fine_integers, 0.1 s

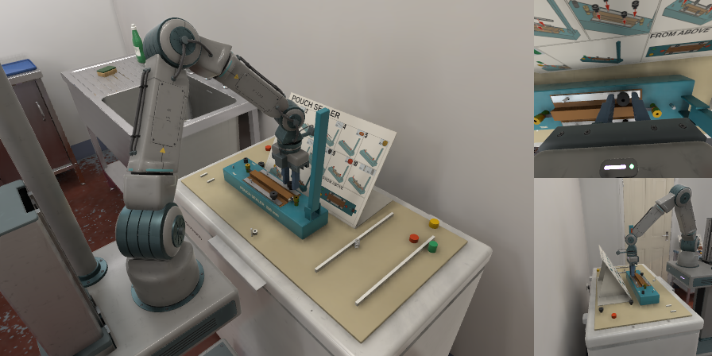R 512 89 95, 0 0 -100, 2 -100 0, 30. Base. Camera -73 -601 764, 48 66 -58, 78 -62 -6
51172,8911,9502,-31377,-368,-12,3008,0,0,0

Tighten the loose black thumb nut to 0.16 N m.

51159,8897,9502,-31316,-2010,-8,3708,0,-1,-2
